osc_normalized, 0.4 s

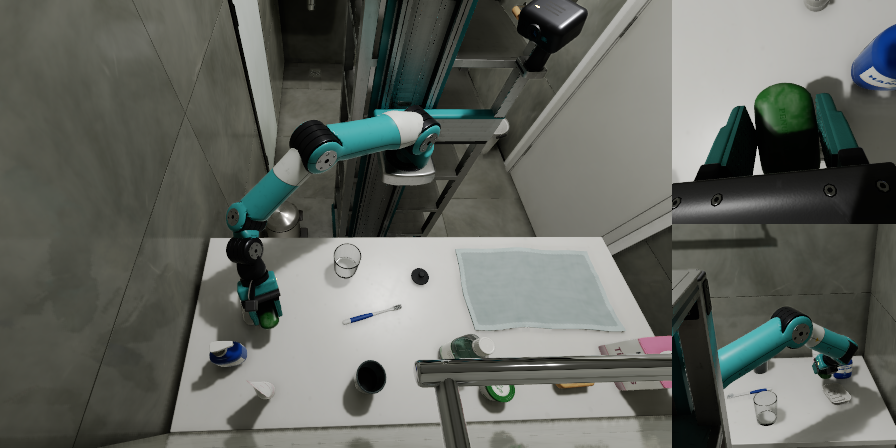R 680 -527 107, 62 20 -76, 31 -95 0, 52. Camera 890 -394 915, -51 7 -86, 6 100 4

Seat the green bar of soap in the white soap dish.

[-0.265, -0.259, -0.158, 0.001, -0.002, -0.052, -0.04]
